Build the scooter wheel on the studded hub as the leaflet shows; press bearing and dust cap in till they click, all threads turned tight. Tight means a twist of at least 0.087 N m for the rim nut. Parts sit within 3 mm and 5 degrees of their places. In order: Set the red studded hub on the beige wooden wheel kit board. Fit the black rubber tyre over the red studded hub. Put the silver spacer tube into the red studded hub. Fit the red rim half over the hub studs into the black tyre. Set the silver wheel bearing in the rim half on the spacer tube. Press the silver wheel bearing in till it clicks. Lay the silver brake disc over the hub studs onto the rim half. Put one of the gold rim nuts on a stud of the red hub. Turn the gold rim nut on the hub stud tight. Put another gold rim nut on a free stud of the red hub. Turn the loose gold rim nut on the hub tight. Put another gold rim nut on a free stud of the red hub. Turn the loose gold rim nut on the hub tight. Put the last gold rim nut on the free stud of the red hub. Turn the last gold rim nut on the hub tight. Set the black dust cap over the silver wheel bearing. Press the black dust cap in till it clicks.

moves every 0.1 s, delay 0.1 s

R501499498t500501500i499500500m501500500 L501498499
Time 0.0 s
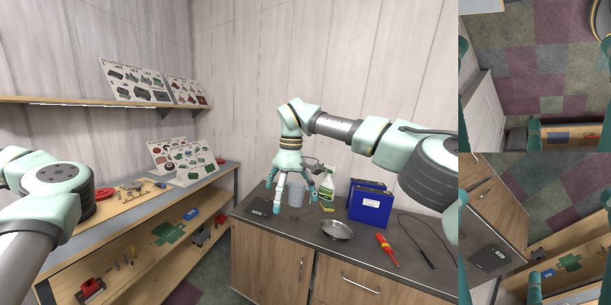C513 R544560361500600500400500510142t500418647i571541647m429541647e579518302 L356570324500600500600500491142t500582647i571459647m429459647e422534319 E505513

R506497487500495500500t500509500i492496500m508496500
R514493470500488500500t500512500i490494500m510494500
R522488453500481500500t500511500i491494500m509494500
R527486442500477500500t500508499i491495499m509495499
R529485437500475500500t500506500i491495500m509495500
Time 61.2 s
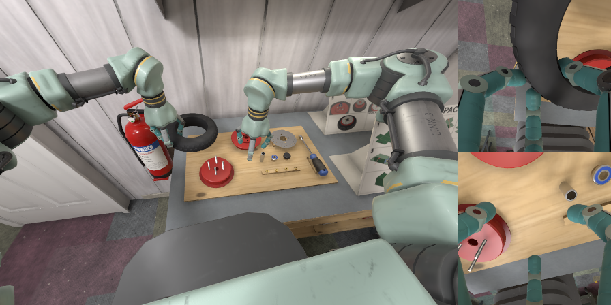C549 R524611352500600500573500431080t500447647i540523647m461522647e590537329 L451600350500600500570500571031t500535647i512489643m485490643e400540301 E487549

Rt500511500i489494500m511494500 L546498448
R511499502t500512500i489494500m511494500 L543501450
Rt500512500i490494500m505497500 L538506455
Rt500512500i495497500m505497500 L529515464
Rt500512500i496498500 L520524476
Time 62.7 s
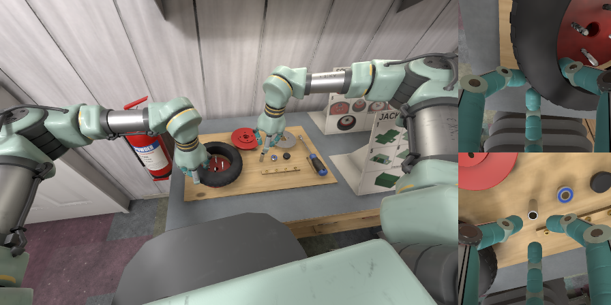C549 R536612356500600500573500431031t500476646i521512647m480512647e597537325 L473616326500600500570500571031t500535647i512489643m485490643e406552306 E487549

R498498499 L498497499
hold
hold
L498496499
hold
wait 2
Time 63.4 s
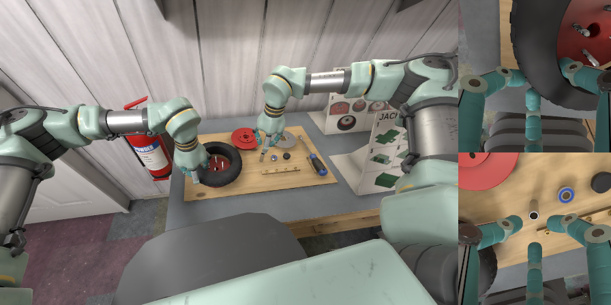C549 R535612356500600500573500431031t500476646i521512647m480512647e597537326 L473616326500600500570500571031t500535647i512489643m485490643e405552305 E487549

L499501495504500494500
L498507493506500491500
L498515493506500491500
L498519494
L499520497503500496500
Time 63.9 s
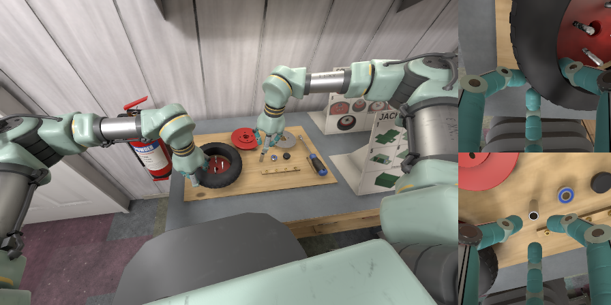C549 R535612356500600500573500431031t500476646i521512647m480512647e597537326 L472619325506600504570493571031t500535647i512489643m485490643e402556304 E487549

L500518498
L500512499
hold
hold
Lt500460478m505523492
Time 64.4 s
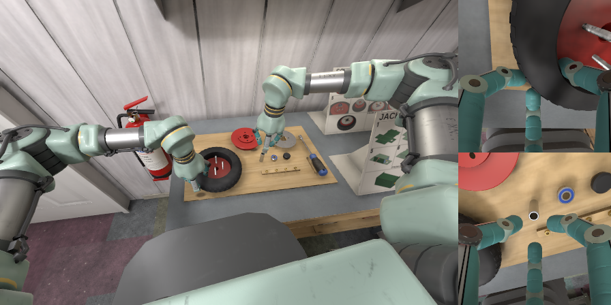C549 R535612356500600500573500431031t500476646i521512647m480512647e597537326 L472625325507600504570492571031t500535647i512488643m485490643e401561302 E487549

hold
hold
L500499499500500500500t500478491i495511495m503511496
Lt500499500i499500500m500500499
Lt500501500i501499500m499499500
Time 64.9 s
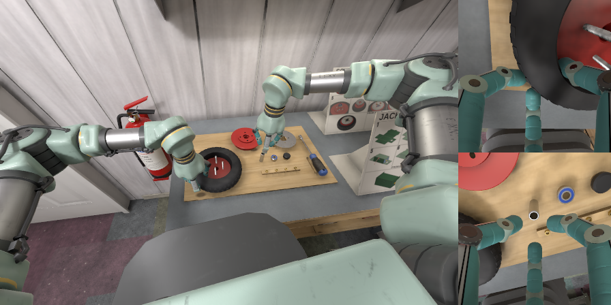C549 R535612356500600500573500431031t500476646i521512647m480512647e597537326 L472626325507600503570493571031t500536647i512488643m485490643e401562302 E487549

Lt500503500i503499500m498499500
Lt500504500i504499500m497499501
Lt500507500i513495502m488494502
Lt500509500i520492503m482491503
Lt500504499i518493502m483492502
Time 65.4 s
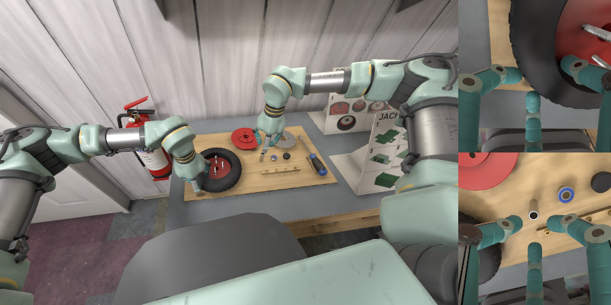C549 R535612356500600500573500431031t500476646i521512647m480512647e597537326 L473625325507600504570492571046t500542648i520484645m478485644e401561303 E487549

Lt500500499i512496501
Li506498501m494498501
Lt500498500i504499501m497499501
Lt500499500
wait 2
L500495499500500501500
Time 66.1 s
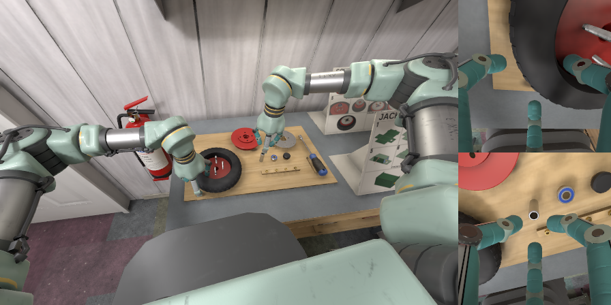C549 R535612356500600500573500431031t500476646i521512647m480512647e597537326 L472625325507600504570492571069t500543647i537479647m463479647e401562303 E487549

L500488499499500503500
L500480499498500505500
L500476499497500506500
L500478498497500506500
hold
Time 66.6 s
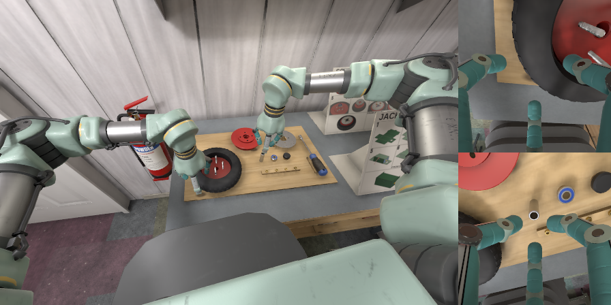C549 R535612356500600500573500431031t500476646i521512647m480512647e597537326 L472621325503600502570497571070t500543647i537479647m463479647e403557304 E487549

L500491498
L499496499
hold
hold
hold
R499509499 L498484498
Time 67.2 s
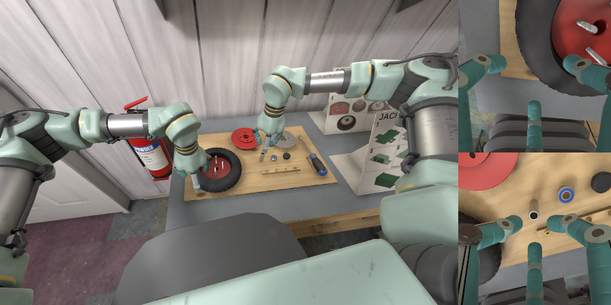C549 R535612356500600500573500431031t500476646i521512647m480512647e597537326 L472618325500600500570500571070t500543647i537479647m463479647e405554306 E487549

R499519498 L494470497
R499527498 L482463493
R499529498 L467467489
R499525498 L451476483
R499520498 L439483480e446491462
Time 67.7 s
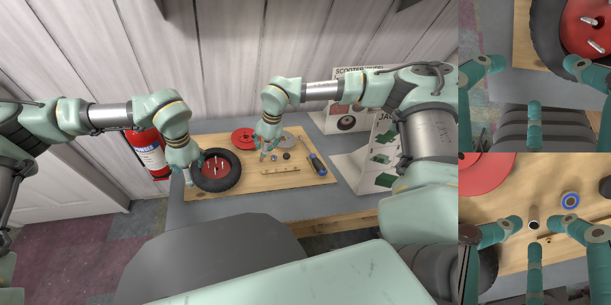C549 R535619356500600500573500431031t500476646i521512647m480512647e596541327 L467609323500600501570500571070t500543647i537479647m463479647e401548303 E487549

L432487477e443494455
R499506499 L430489476
L430489476
L430490476
L430490476
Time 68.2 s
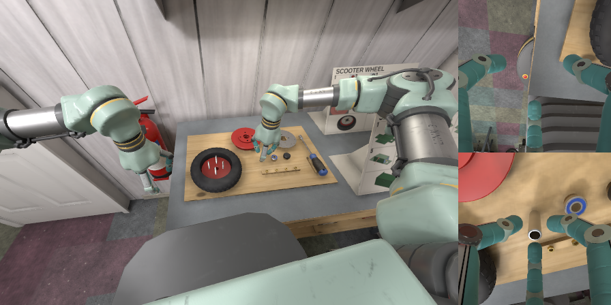C549 R535624356500600500573500431031t500476646i521512647m480512647e596544327 L442604316500600501570499571070t500543647i537479647m463479647e381544287 E487549

L433491477
L450493482
L470495489
R500499499500500501500
R501499499 L497498498
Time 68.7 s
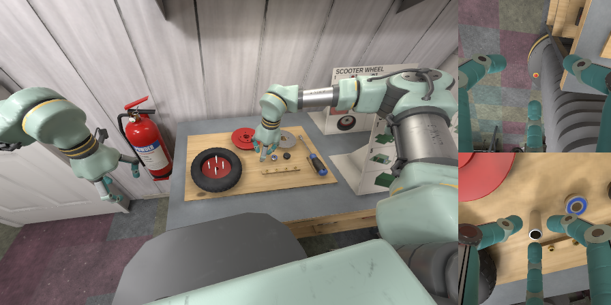C549 R535624357500600500573500431031t500476646i521512647m480512647e597544328 L422602309500600501570499571070t500543647i537479647m463479647e367543267 E487549

hold
hold
hold
hold
hold
R501499499 L501499499
